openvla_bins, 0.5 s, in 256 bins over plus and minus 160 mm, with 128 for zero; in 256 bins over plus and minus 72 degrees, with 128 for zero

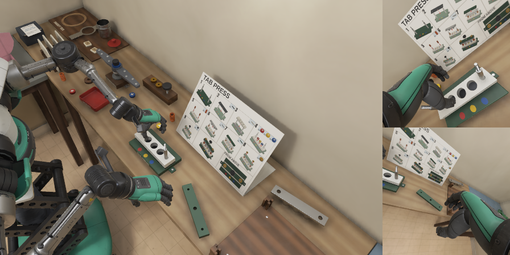R -118 205 881, 0 64 77, 92 -30 26, 63, tips 15 8 124, 21 85 125, 4 86 125, -12 86 122, -28 88 109. L -149 24 1232, 0 65 76, -82 43 -38, 54, tips 15 -12 124, 24 -81 125, 6 -81 125, -10 -40 66, -21 -39 60. Base. Camera 1064, 0 -64 -77

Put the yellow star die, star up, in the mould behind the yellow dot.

128 128 128 128 128 128 166 128 128 128 128 128 128 128 128 128 128 128 128 128 128 128 155 95 167 129 151 155 103 128 123 128 128 131 128 128 131 128 128 128 127 128 128 128 128 128 128
